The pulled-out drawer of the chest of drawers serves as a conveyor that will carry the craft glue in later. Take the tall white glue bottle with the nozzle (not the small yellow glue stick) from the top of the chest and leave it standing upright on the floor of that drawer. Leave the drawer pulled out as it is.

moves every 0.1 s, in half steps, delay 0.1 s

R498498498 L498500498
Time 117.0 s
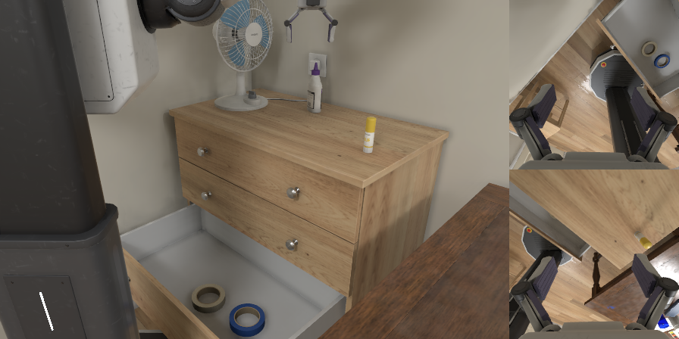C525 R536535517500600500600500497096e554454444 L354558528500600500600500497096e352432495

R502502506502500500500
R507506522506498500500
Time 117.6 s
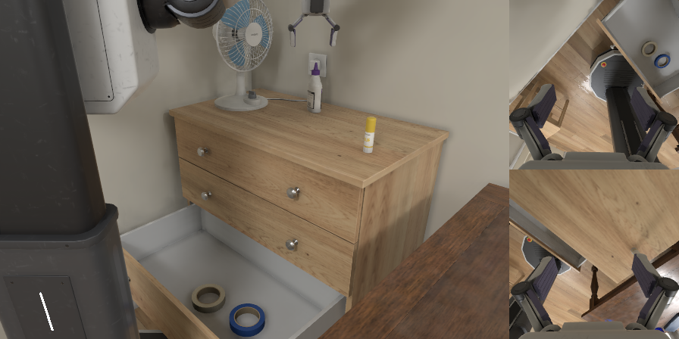C525 R540540528499600508600501500096e551452451 L354558528500600500600500497096e352432495

R531532596524494499500
R533532596526494499500
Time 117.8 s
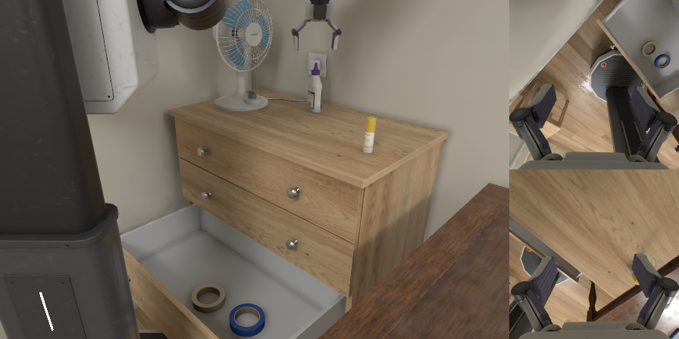C525 R543543539499599515600501501096e548451459 L354558528500600500600500497096e353432495

R533532596526494499500
R531532596526496499500
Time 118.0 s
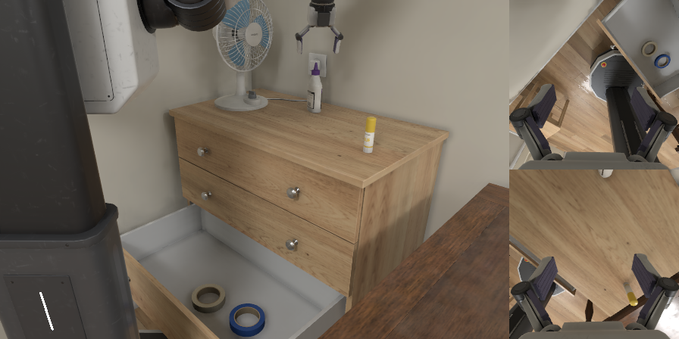C525 R547547549498597523600501503096e545452467 L354558528500600500600500497096e353432495

R529530592526496499500
R526524580524496499500
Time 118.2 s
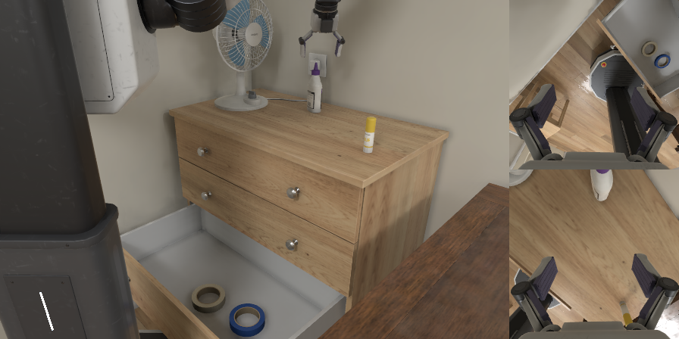C525 R549550557498596529600501505096e542455475 L354558528500600500600500497096e353432495

R521518561518496499500
R514512543514498499500
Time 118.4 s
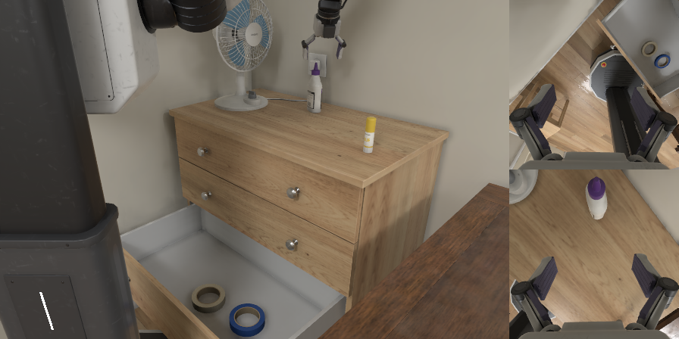C525 R552553566497593536600501506096e540458481 L354558528500600500600500497096e353432495

R507506524
R502500508
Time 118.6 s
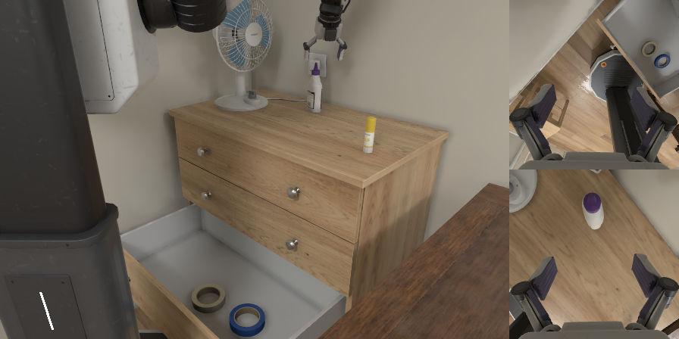C525 R554555572497591541600500507096e539461485 L354558528500600500600500497096e352432495

hold
R498496498502500500500
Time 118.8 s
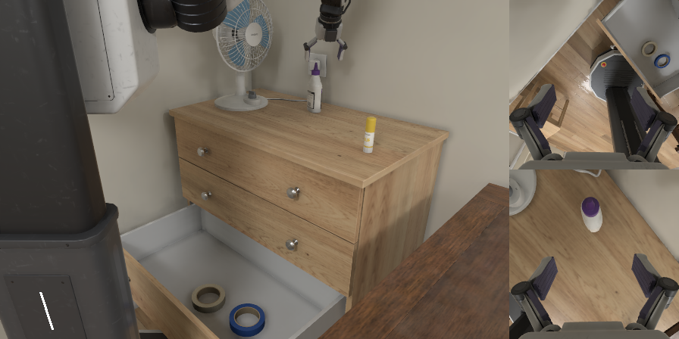C525 R555555573497591541600500507096e538462486 L354558528500600500600500497096e352432495

hold
hold
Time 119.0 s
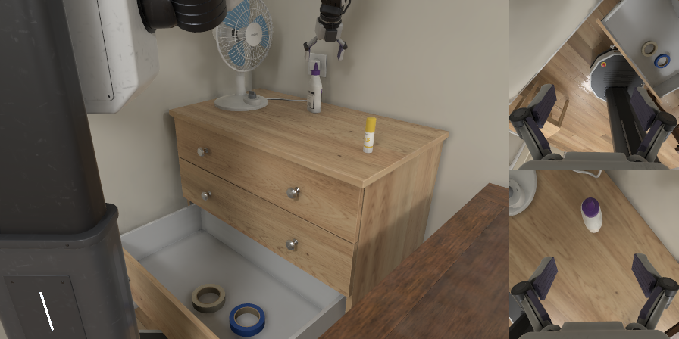C525 R555555573497591542600500508096e538462486 L354558528500600500600500497096e352432495

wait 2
R496496494
R494494492
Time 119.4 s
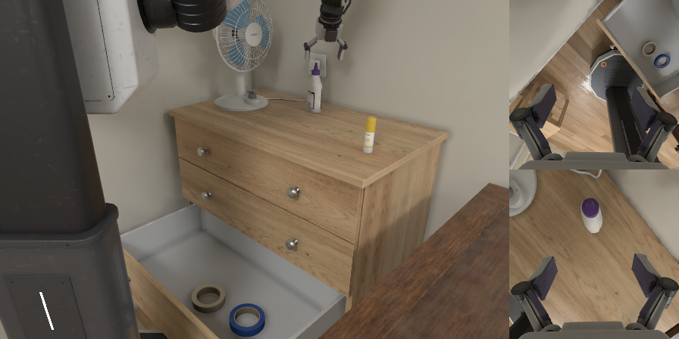C525 R555555573497591542600500508096e538462486 L354558528500600500600500497096e352432495

hold
hold
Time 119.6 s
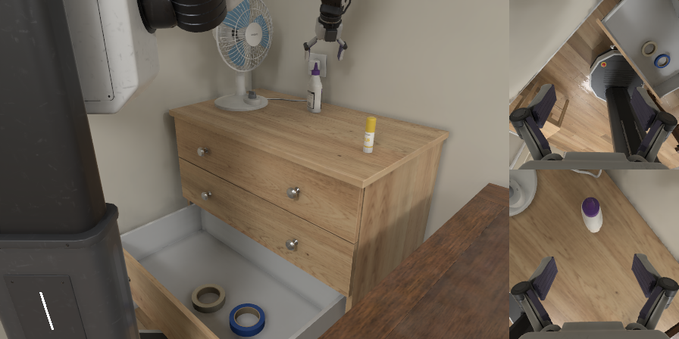C525 R555555572497591542600500507096e539461486 L354558528500600500600500497096e352432495

hold
R495504514500500500494
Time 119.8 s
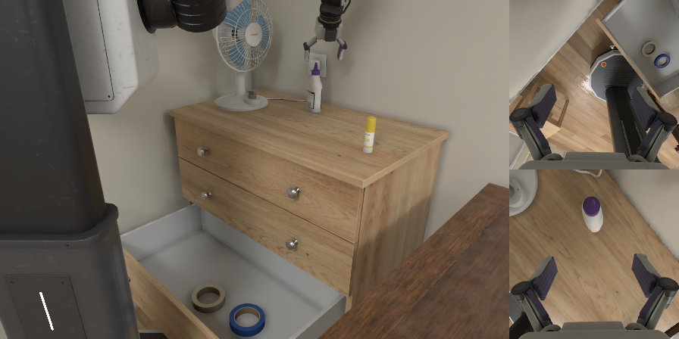C525 R554555572497591542600500507096e539461486 L354558528500600500600500497096e352432495

R494512532500500500480
R491522556
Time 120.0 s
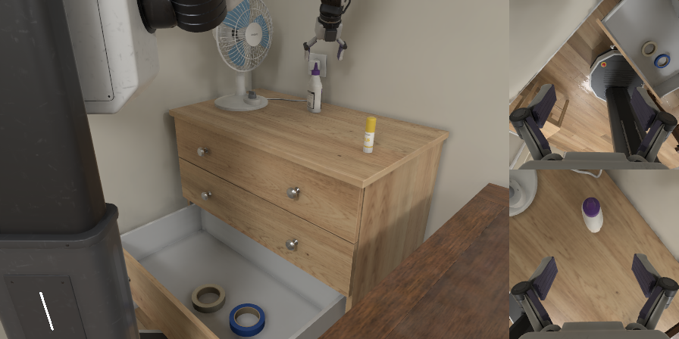C525 R554555573497591542600500507092e538462487 L354558528500600500600500497096e352432495

R490530572502500498487
R490538570
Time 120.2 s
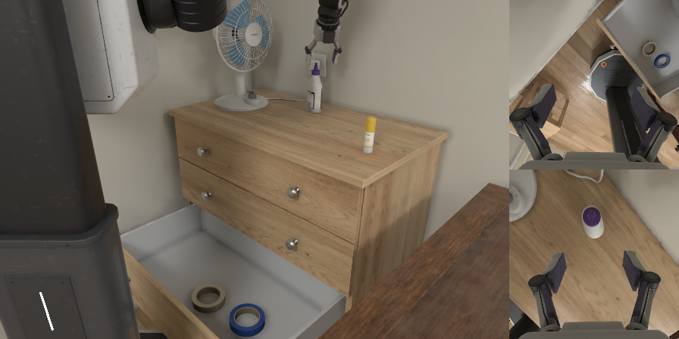C525 R554558579497591541600500507076e534465494 L354558528500600500600500497096e352432495

R491542558502500500493
R492538538
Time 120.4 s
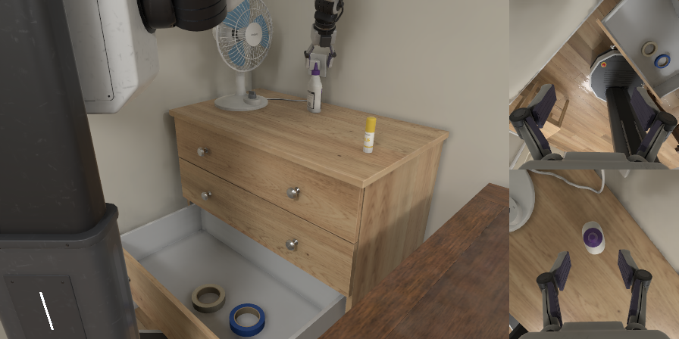C525 R553561585497591542600500507064e529472501 L354558528500600500600500497096e353432495

R495530522
R498514506
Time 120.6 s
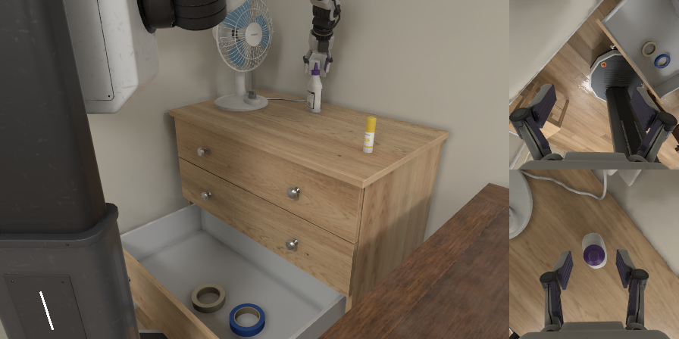C525 R552566591496591541600500508059e526479506 L354558528500600500600500497096e353432495

hold
hold
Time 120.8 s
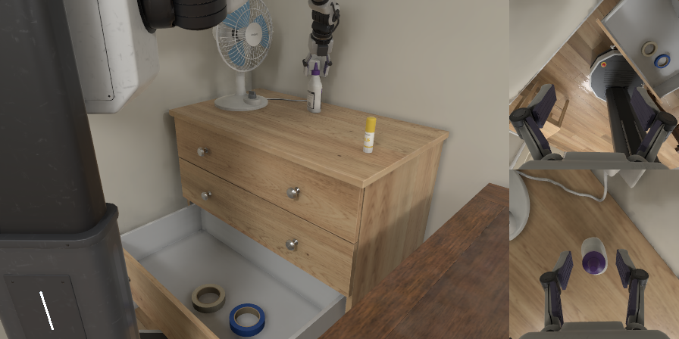C525 R552569593497591542600500508059e525482507 L354558528500600500600500497096e352431495

R498496498502500498460
R498498498500500498460
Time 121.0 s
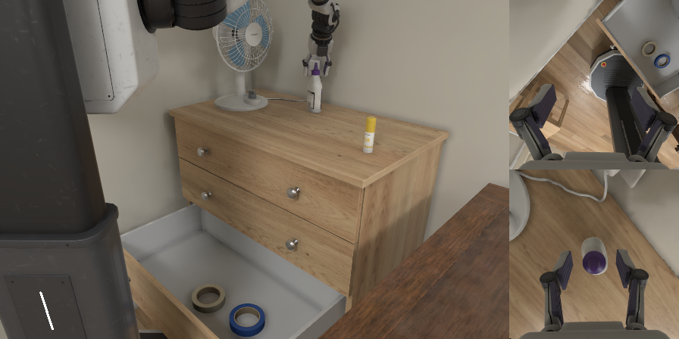C525 R552569593497591542600500508059e525481507 L354558528500600500600500497096e352431495

R498498498500500500460
R496496498500500500463 L498498498
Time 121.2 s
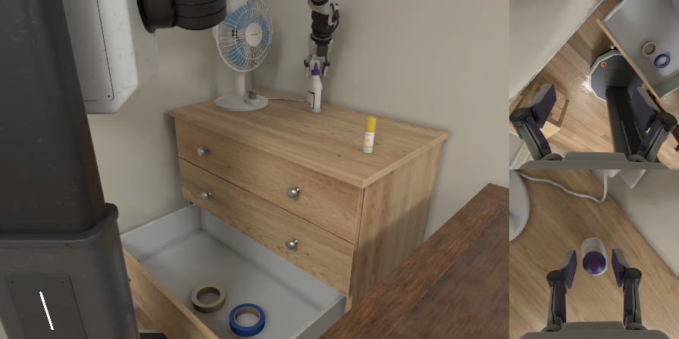C525 R552569593497591542600500508048e525481507 L354558528500600500600500497096e352432495

hold
hold
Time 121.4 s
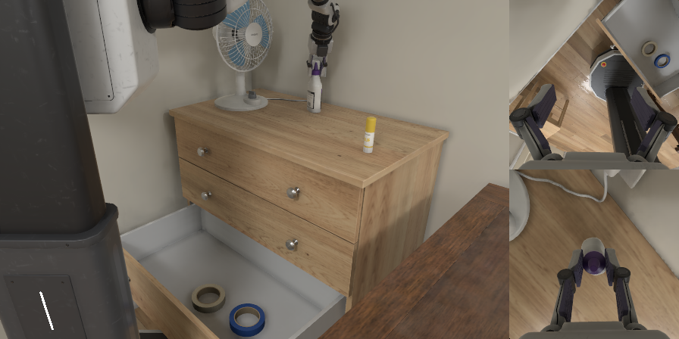C525 R552569593497591542600500508028e525481507 L354558528500600500600500497096e352432495

R498494496
R498482498
R498468498
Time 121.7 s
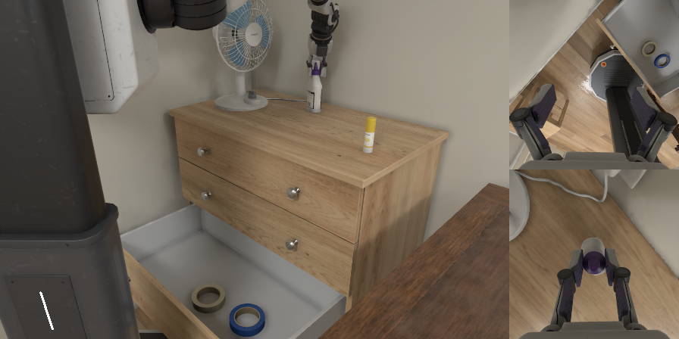C525 R552569593497591542600500508028e525481507 L354558528500600500600500497096e352431495

R498456496
R496452494
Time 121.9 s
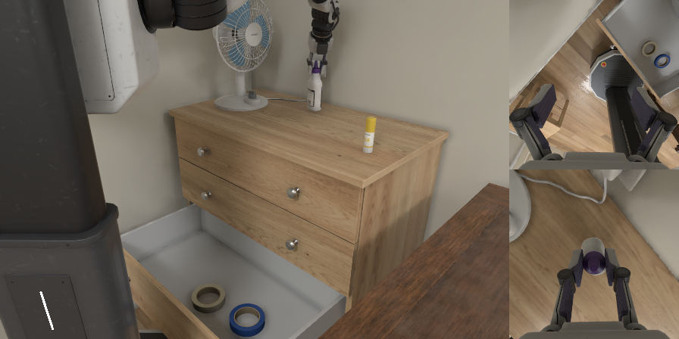C525 R552568594497591542600500508028e525479506 L354558528500600500600500497096e352431495

R496456496
R498466496
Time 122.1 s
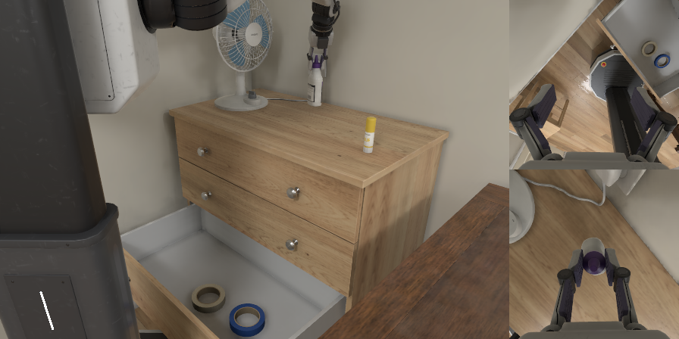C525 R552563593497591542600500508028e525476505 L354558528500600500600500497096e352431495

R498480498
hold
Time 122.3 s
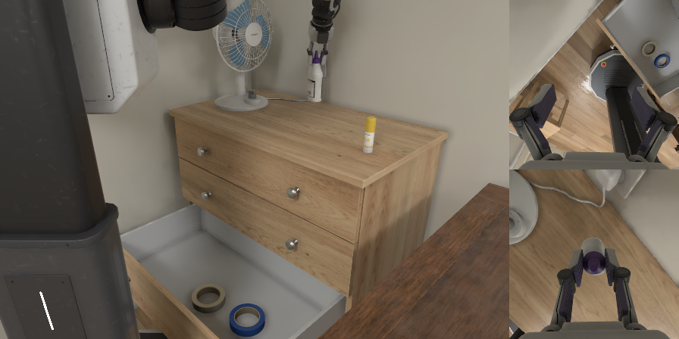C525 R552559593497591542600500508028e525475505 L354558528500600500600500497096e352431495

hold
hold
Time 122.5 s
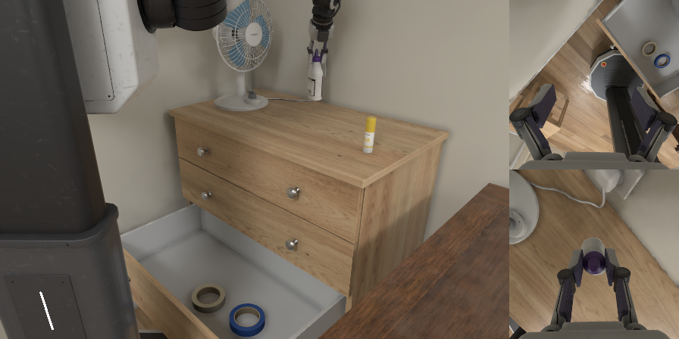C525 R552558593497591542600500508028e525474504 L354558528500600500600500497096e352431495

R483494483502498500500
R464494470502494500500
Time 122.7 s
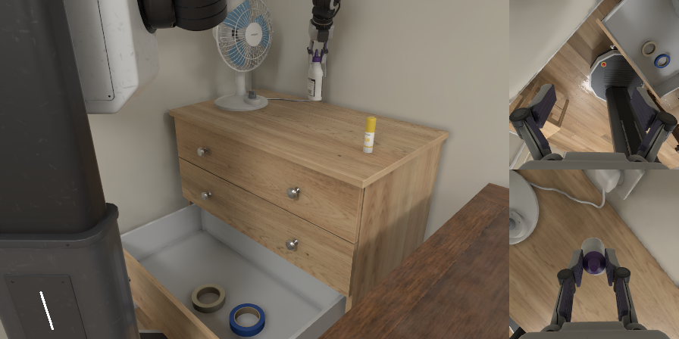C525 R552558594497591542600500508028e525474504 L354558528500600500600500497096e352431495

R442492455502490502500
R427492442500484502500
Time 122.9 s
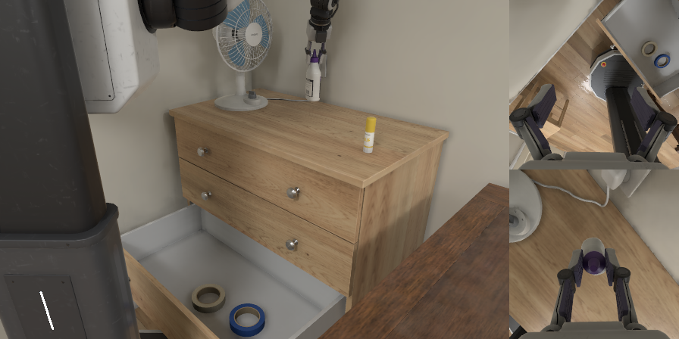C525 R549558591496590543600499510028e526470502 L354558528500600500600500497096e352431495

R415494433500482502500
R412494431500480502500
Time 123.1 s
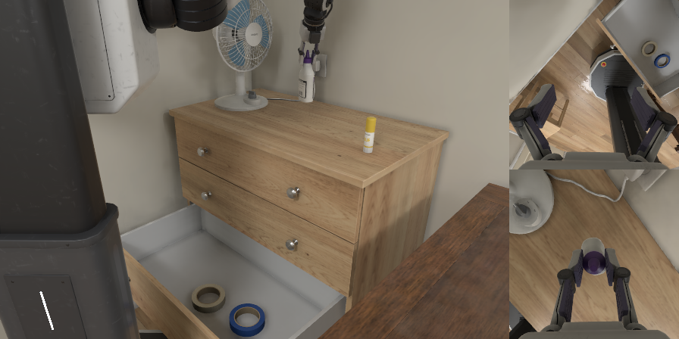C525 R542558586494590544599500515028e526464498 L354558528500600500600500497096e352431495

R410494431500480502500
R410494429500480500500
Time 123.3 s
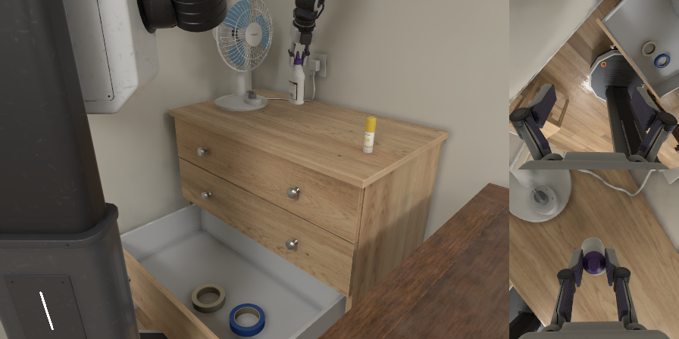C525 R535558580492590544598500519028e527458495 L354558528500600500600500497096e352431495

R410496429498480500500
R410496429498480502500
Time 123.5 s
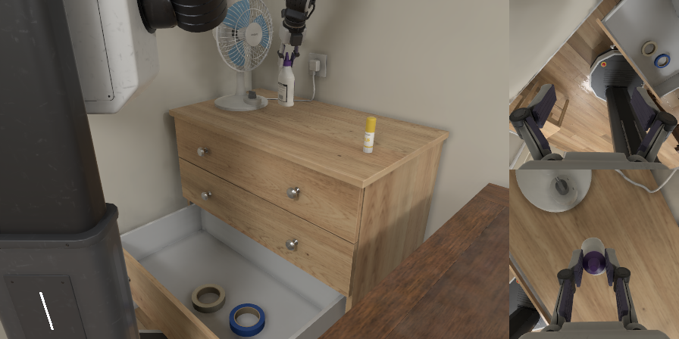C525 R523557572488589544596499528028e526453491 L354558528500600500600500497096e352431495

R410496429500480502500
R412494427500482502500
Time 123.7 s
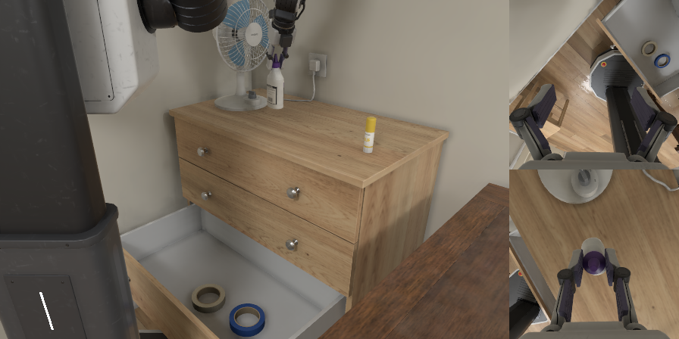C525 R513557565485589542594500535028e525449489 L354558528500600500600500497096e353432495

R414494427
R414494425500494500500
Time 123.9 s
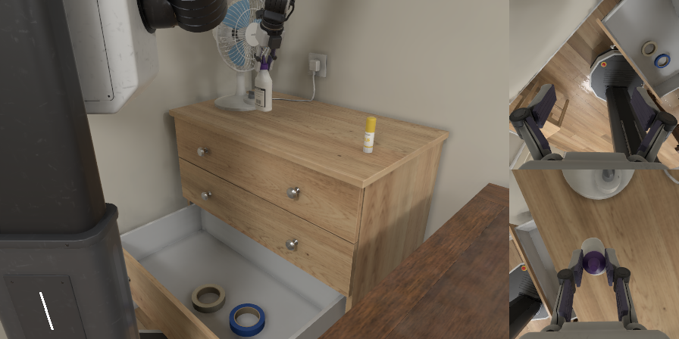C525 R504557558482589542591500541028e522445488 L354558528500600500600500497096e353432495

R414494425500488500500
R414494423500480502500
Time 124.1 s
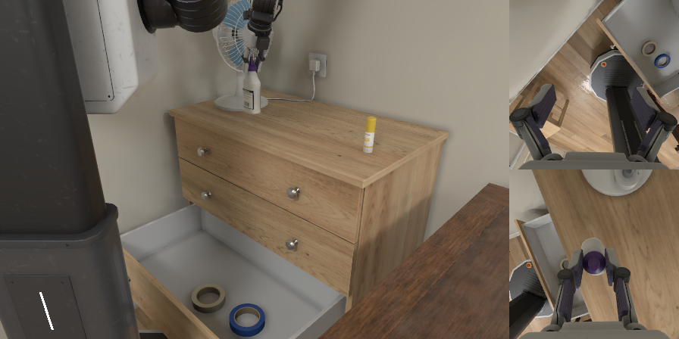C525 R497557553481589542591500542028e516441488 L354558528500600500600500497096e353432495

R416494423500472502500
R416500423500466502500
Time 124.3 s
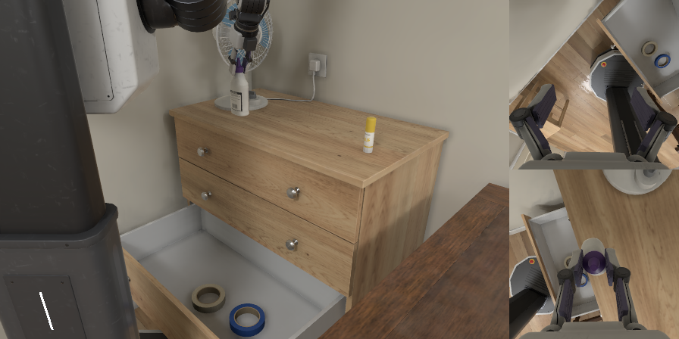C525 R485556544478589541588499548028e509437489 L353558528500600500600500497096e353432495

R414504425500466502500
R412510427500466504500
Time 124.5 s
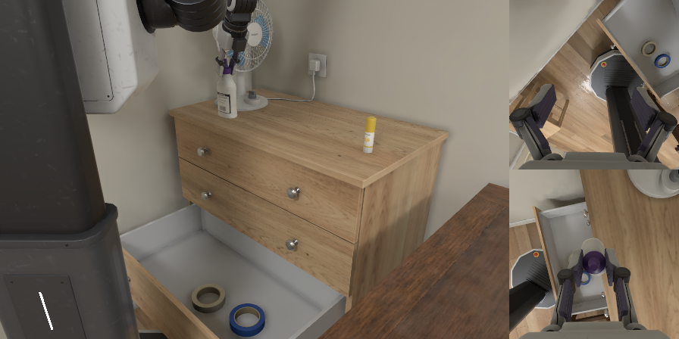C525 R476556537474589538581499558028e501434489 L353558528500600500600500497096e353432495

R413524433500466502500
R417542439500466502500
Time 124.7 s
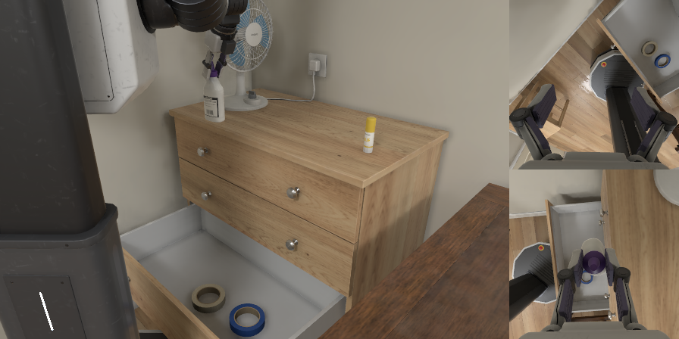C525 R469556531470588536576499565028e490433491 L354558528500600500600500497096e353432495

R429562450500470502500
R440578463500478504500
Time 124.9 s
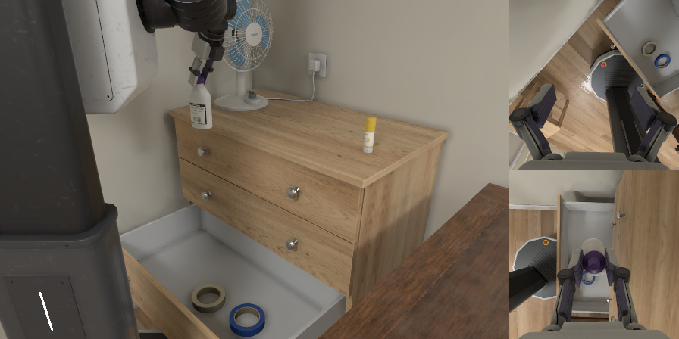C525 R457561523465588531565499576028e476435496 L353558528500600500600500497096e353432495

R455594476
R467602484500498502500
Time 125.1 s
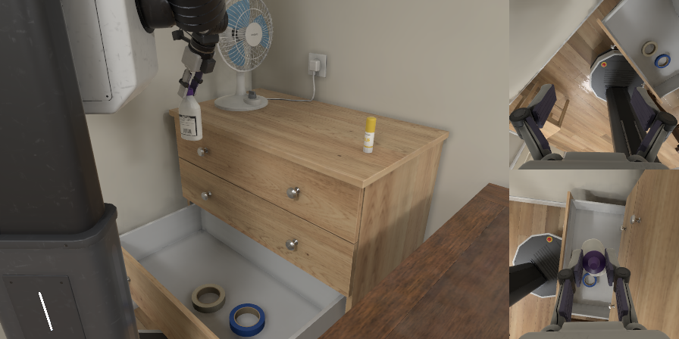C525 R451569519461588528559500581028e466443503 L353558528500600500600500497096e353432495

R476606491500502500500
R480608495500504500500
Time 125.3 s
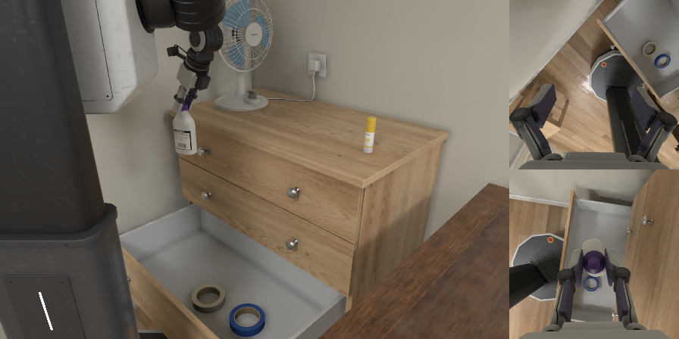C525 R447580518460587528558501581028e459455510 L353558528500600500600500497096e353432495

R482610497500508500500
R482610497500510500500
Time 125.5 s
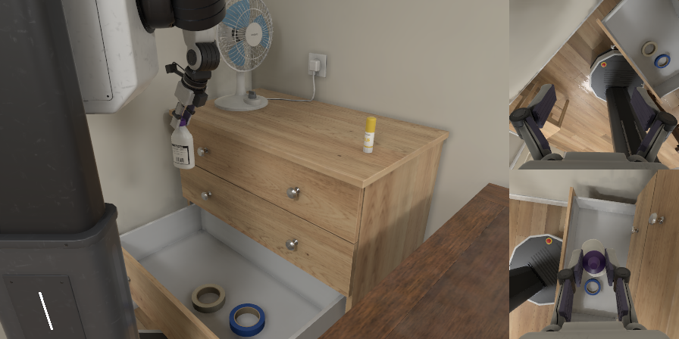C525 R445591518460587529559501581028e456467515 L353558528500600500600500497096e353431495

R484610497500510500500
R484608497500508498500
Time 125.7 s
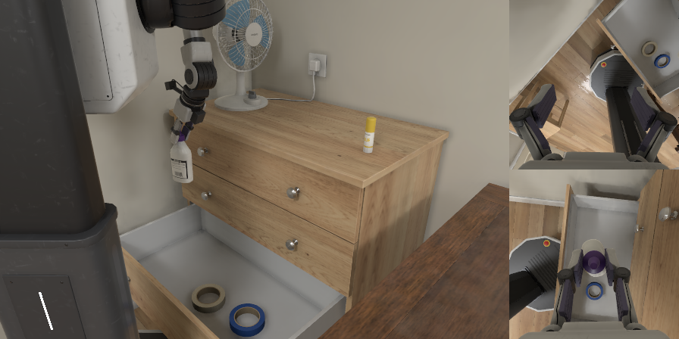C525 R443600518461587530561501579028e454480519 L353558528500600500600500497096e353431495

R484608497500510498500
R482608497500510500500
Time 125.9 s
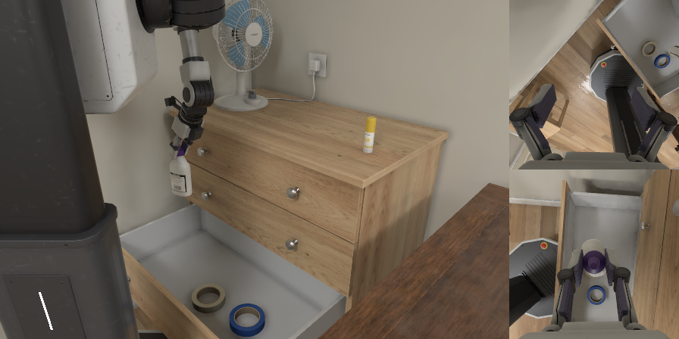C525 R441615518462587531564501577028e453492521 L353558528500600500600500497096e353431495

R482608497500510500500
R484608497500510498500
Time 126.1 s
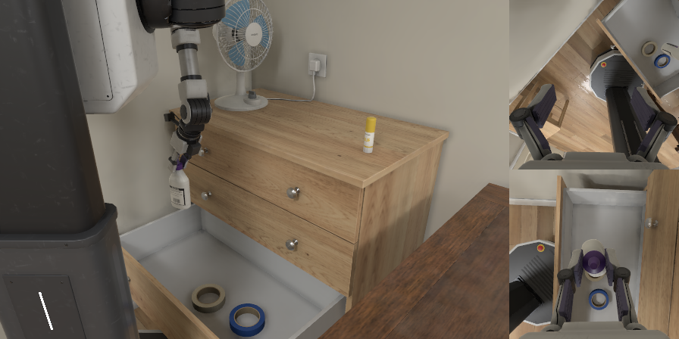C525 R439626518463587533567501574028e452504522 L353558528500600500600500497096e353431495

R482610497500510498500
R482608497500510500500
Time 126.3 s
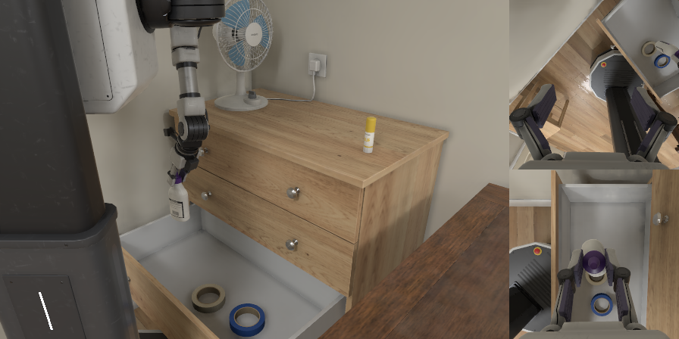C525 R437638518464587534570500572028e452515521 L353558528500600500600500497096e353431495

R484606497500510500500
R484606497500510498500
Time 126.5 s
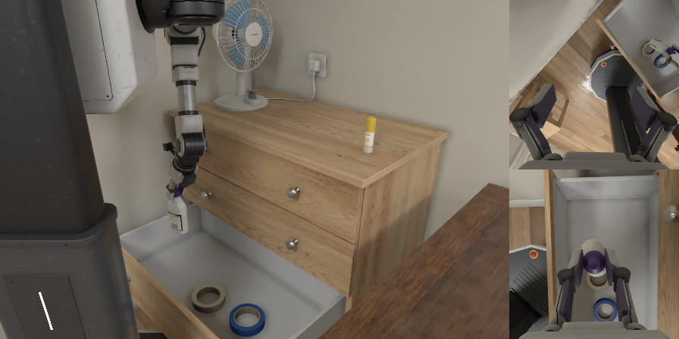C525 R435650518466587535572500569028e453527518 L353558528500600500600500497096e353431495

R482606497498510498500
R482606495498510498500
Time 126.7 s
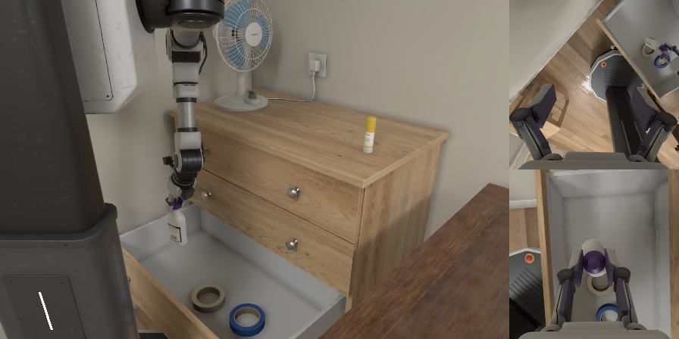C525 R433661518467587536574500567028e453537515 L353558528500600500600500497096e353431495

R486606495500512500500
R488608495500514500500
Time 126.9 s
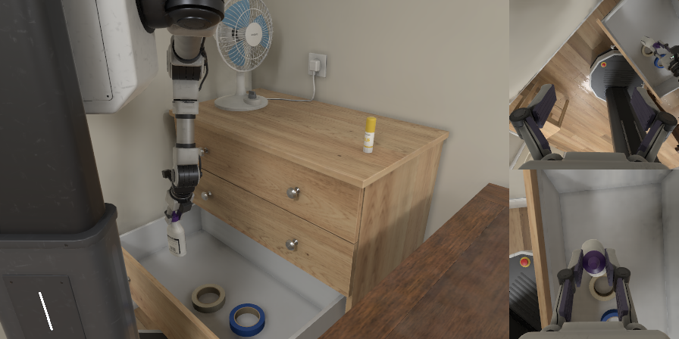C525 R431673518469588537577500564028e454548510 L353558528500600500600500497096e353431495

R494602498498514498500
R498594496498512498500
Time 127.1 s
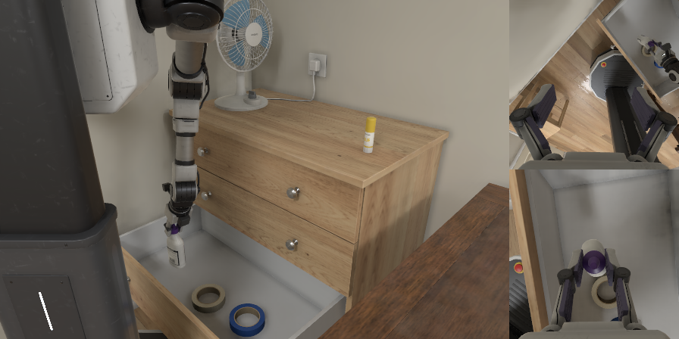C525 R430685518470588538580501560028e455559503 L353558528500600500600500497096e352431495

R500574496500508498500
R500554496500506500500
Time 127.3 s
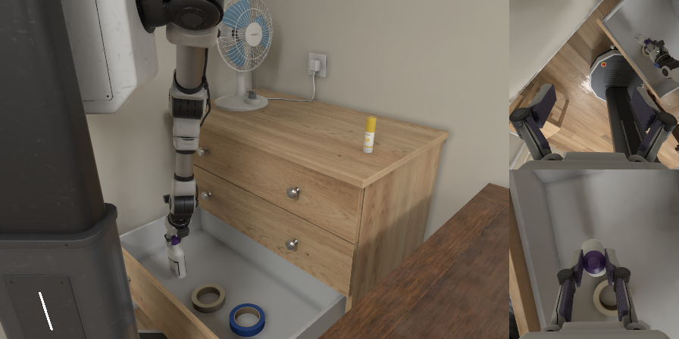C525 R429695518473588538582501557028e456570494 L353558528500600500600500497096e352431495

R500540496500506500500
R502528496
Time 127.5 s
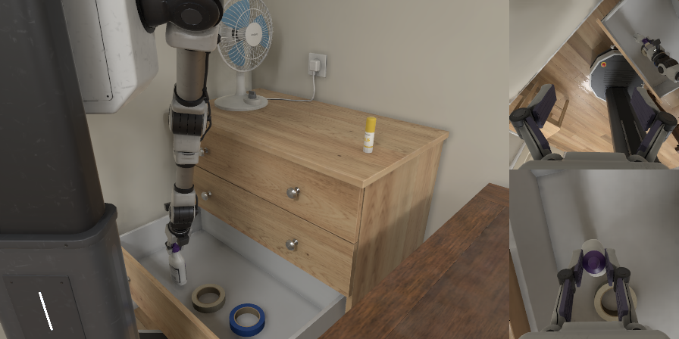C525 R429702518474588539583501555028e457577485 L353558528500600500600500497096e352431495

R502514496500502498500
hold
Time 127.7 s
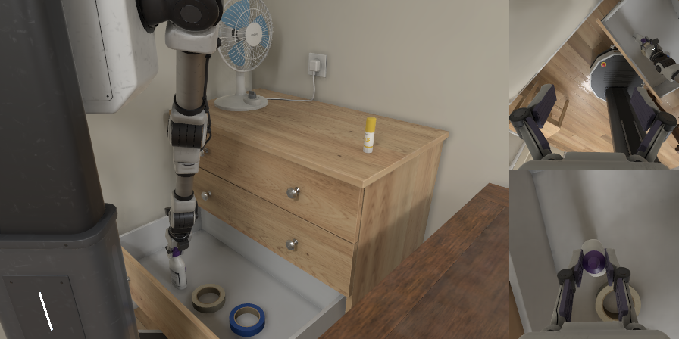C525 R429705518474588539584501554028e457582478 L353558528500600500600500497096e352432495

hold
hold
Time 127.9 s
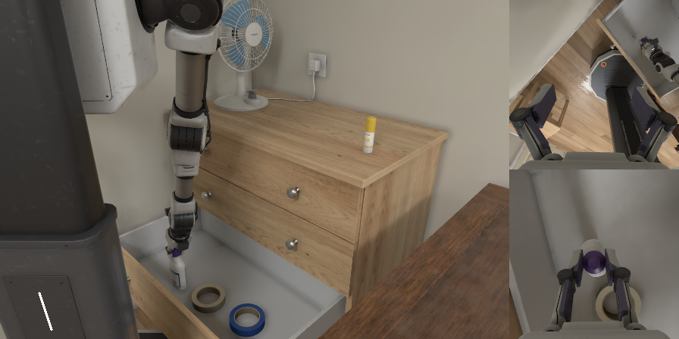C525 R429705518475588539584500554028e457582477 L353558527500600500600500497096e353432495

R502504498500502500531
hold
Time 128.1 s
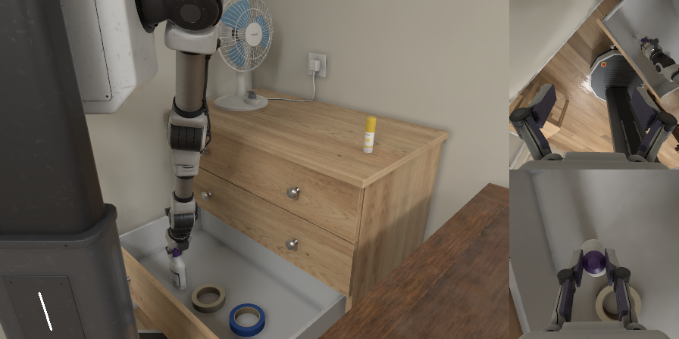C525 R429705518475588539584500554028e457582478 L353558528500600500600500497096e353432495

hold
R502498496500500498500
